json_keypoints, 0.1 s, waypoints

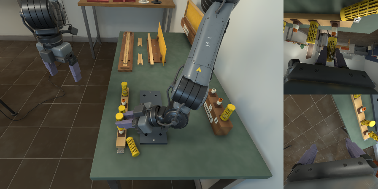R 391 36 221, 0 0 -100, 0 100 0, 94. L 446 279 115, 6 -86 -50, 100 7 0, 26. Base. Camera 732 436 576, -67 -20 -71, -31 95 3
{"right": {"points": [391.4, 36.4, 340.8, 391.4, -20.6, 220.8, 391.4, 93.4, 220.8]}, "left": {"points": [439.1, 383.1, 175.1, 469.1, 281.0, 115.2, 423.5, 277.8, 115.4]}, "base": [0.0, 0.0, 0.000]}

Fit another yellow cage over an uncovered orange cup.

{"right": {"points": [391.5, 36.3, 341.4, 391.4, -20.7, 221.4, 391.4, 93.3, 221.4]}, "left": {"points": [438.9, 382.5, 174.2, 456.6, 279.6, 114.4, 436.7, 278.1, 114.3]}, "base": [-0.2, 0.1, 0.000]}
